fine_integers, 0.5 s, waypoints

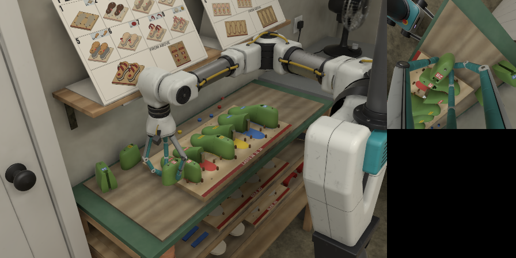R 525 43 99, 1 0 -100, 99 17 1, 31, tips 0 -43 199, 9 6 197, -10 6 197. Base. Camera -148 606 785, 59 -61 -53, -74 -67 -5
52539,4267,9950,20230,23940,123,3059,0,-4304,19893,899,592,19738,-986,550,19747,0,0,0

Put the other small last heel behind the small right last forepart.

51265,-204,13775,11538,29029,26,1513,0,-2321,19578,356,-969,19269,-754,-631,19442,-1,46,2
